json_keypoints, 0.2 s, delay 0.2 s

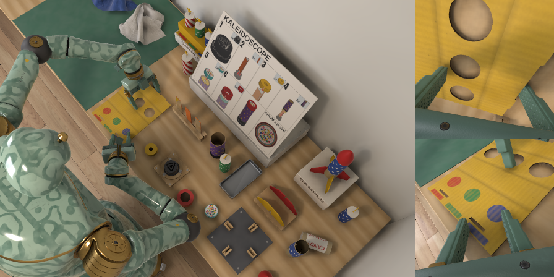R 372 120 17, 55 66 -51, 77 -64 0, 46. L 548 168 18, -8 -36 -93, 100 -6 -7, 101. Base. Camera 198 -502 1416, 26 25 -93, 69 -72 -1
{"right": {"points": [307.0, 40.1, 78.5, 347.1, 140.6, 17.2, 397.9, 98.7, 17.1]}, "left": {"points": [557.8, 211.1, 129.9, 608.1, 164.2, 14.5, 487.6, 171.5, 22.3]}, "base": [0.0, 0.0, 0.000]}

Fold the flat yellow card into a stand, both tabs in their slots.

{"right": {"points": [308.9, 41.0, 67.8, 347.4, 139.7, 2.4, 398.0, 97.6, 2.0]}, "left": {"points": [560.1, 240.8, 120.7, 606.6, 169.4, 17.0, 487.2, 175.8, 28.7]}, "base": [-0.2, 0.0, 0.000]}
